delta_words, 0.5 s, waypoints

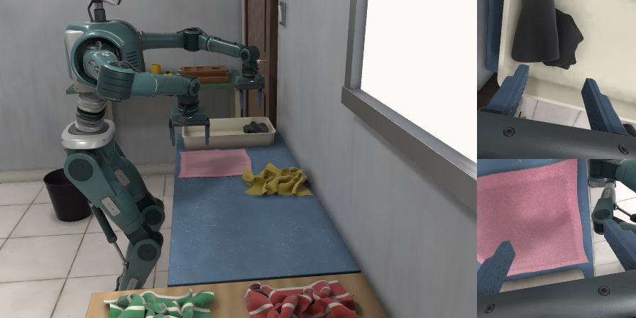R -169 510 1468, -3 97 26, -100 -1 -10, 101. L 43 492 1850, 1 100 4, -99 2 -16, 61. Base. Camera 1428, -1 37 93, 100 2 0

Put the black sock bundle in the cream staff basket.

R right 0 L right 14 down 88 near 11 tipaway 8 ccw 12 tipleft 2 close 26 B500500500
